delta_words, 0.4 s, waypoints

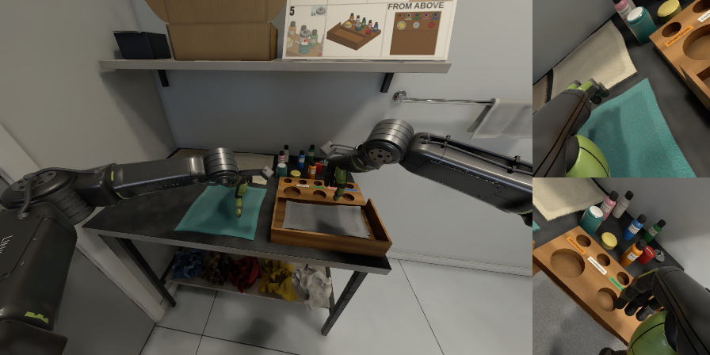R 195 332 406, -4 100 -1, -6 1 100, 46, tips 15 16 124, 21 77 125, 4 77 125, -13 78 122, -28 80 109. L -72 401 440, 1 100 1, -12 1 -99, 96, tips 16 36 106, 21 -130 107, 4 -130 109, -13 -130 104, -31 -124 84. Base. Head 8 35. Camera 445, 0 58 81, 100 0 0

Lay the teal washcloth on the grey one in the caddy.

R left 150 down 4 away 20 tipaway 0t500500500i500500500m500500500r500500500l500500500 L left 77 up 28 away 10 cw 10 tipright 1 close 1t500500500i500500500m500500500r500500500l500499499 B500500500 E500501
